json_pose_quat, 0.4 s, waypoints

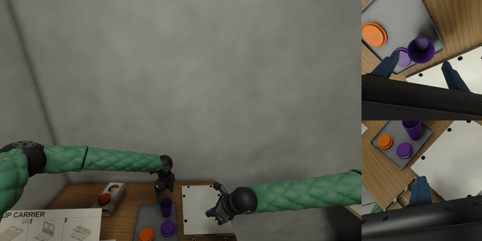R 586 -216 957, 42 45 -79, 73 -68 0, 0. L 753 -27 919, 0 0 -100, 66 -75 0, 88. Base. Camera 157 -19 1561, 93 -15 -32, -16 -99 0
{"right": {"position": [0.586, -0.216, 0.957], "rotation": [0.131, -0.867, -0.377, -0.299], "gripper": 0.000}, "left": {"position": [0.753, -0.027, 0.919], "rotation": [0.000, -0.935, -0.355, -0.002], "gripper": 0.088}, "base": [0.000, 0.000, 0.000]}

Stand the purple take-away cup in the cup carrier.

{"left": {"position": [0.752, -0.029, 0.856], "rotation": [0.001, -0.933, -0.360, -0.001]}}
